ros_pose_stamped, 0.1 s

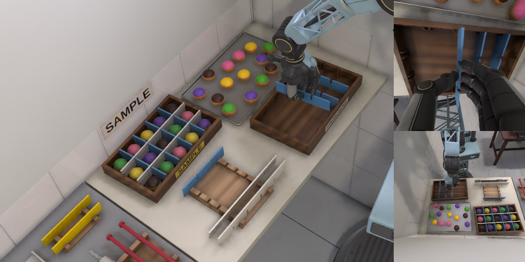R 518 -142 102, -8 -16 -98, -12 -98 17, 0, tips 0 -13 176, 30 10 178, 0 10 178, -30 10 178. Base. Camera 39 1065 1508, 39 -51 -77, -87 -48 -13
pose: {position: {x: 0.5179, y: -0.1422, z: 0.1018}, orientation: {x: 0.994, y: -0.062, z: -0.033, w: 0.081}}
gripper: {position: 0.0000}
thumb: {thumb_x: 0.0000, thumb_y: -0.0130, thumb_z: 0.1755}
index: {index_x: 0.0303, index_y: 0.0101, index_z: 0.1779}
middle: {middle_x: 0.0000, middle_y: 0.0101, middle_z: 0.1777}
ring: {ring_x: -0.0303, ring_y: 0.0101, ring_z: 0.1779}
base: {forward: 0.0000, left: 0.0000, turn_left: 0.000}

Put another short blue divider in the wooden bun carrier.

pose: {position: {x: 0.5180, y: -0.1408, z: 0.1007}, orientation: {x: 0.994, y: -0.062, z: -0.033, w: 0.081}}
thumb: {thumb_x: 0.0000, thumb_y: 0.0004, thumb_z: 0.1695}
index: {index_x: 0.0303, index_y: 0.0033, index_z: 0.1751}
middle: {middle_x: 0.0000, middle_y: 0.0033, middle_z: 0.1749}
ring: {ring_x: -0.0303, ring_y: 0.0032, ring_z: 0.1751}
